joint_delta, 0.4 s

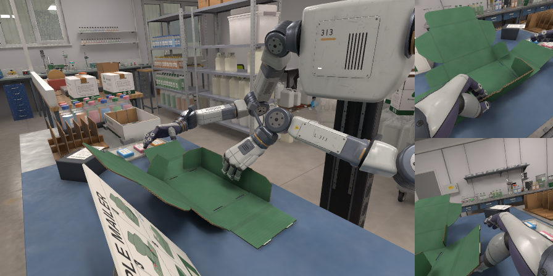R joints -24 29 37 87 118 -42 -36, 429 -518 61, 64 57 -51, 77 -51 39, 96, tips 16 -9 124, 21 102 125, 4 102 125, -13 103 122, -28 102 103. L joints 36 6 -76 102 15 -68 78, 383 -199 48, -20 -45 -87, -96 29 7, 0, tips 17 -41 123, 21 -54 125, 4 -53 124, -12 -52 120, -27 -52 108. Torso joints 778. Base. Camera 933 279 428, -64 -68 -35, -71 70 -5

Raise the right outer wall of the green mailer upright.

R494539472508487524576496t501504501i501500500m500500500l500501500 L498497496483503503497500t502473487i499514493m500505498r500501500l500500500 B500500500
